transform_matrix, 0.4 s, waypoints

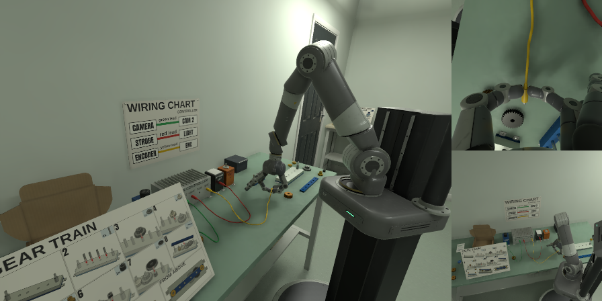R 245 -310 35, 5 6 -100, 87 -50 1, 5, tips 0 -17 157, 30 120 161, 0 11 159, -30 119 161. Base. Camera 703 565 563, -23 -92 -31, -97 23 3
matrix: 0.498 0.866 0.051 0.245 0.863 -0.501 0.062 -0.310 0.079 0.013 -0.997 0.035; gripper: 0.005; thumb: 0.000 -0.017 0.157; index: 0.030 0.120 0.161; middle: 0.000 0.011 0.159; ring: -0.030 0.119 0.161
base: 0.000 0.000 0.000

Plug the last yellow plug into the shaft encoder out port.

matrix: 0.498 0.866 0.047 0.245 0.864 -0.500 0.065 -0.310 0.080 0.009 -0.997 0.049; gripper: 0.000; thumb: 0.000 -0.005 0.151; index: 0.030 0.108 0.170; middle: 0.000 -0.007 0.149; ring: -0.030 0.107 0.170
